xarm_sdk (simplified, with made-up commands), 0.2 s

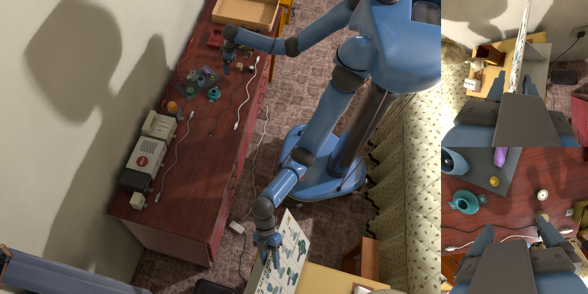R 610 -80 101, 0 0 -100, 0 -100 0, 94. L 179 846 151, -35 62 -71, 86 -8 -50, 40. Base. Camera 247 1130 1470, 17 -46 -87, -95 -30 -3
right.set_servo_cartesian([610.3, -79.5, 100.7, 180.0, 0.0, 0.0])
right.set_gripper_position(850)
left.set_servo_cartesian([179.1, 845.7, 151.2, -144.9, -30.1, 65.0])
left.set_gripper_position(361)
base.move(0.0, 0.0, 0.0)

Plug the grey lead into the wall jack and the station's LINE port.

right.set_servo_cartesian([609.9, -81.6, 101.3, 180.5, 0.2, -1.5])
right.set_gripper_position(488)
left.set_servo_cartesian([183.7, 839.6, 159.8, -144.9, -30.1, 65.0])
left.set_gripper_position(271)
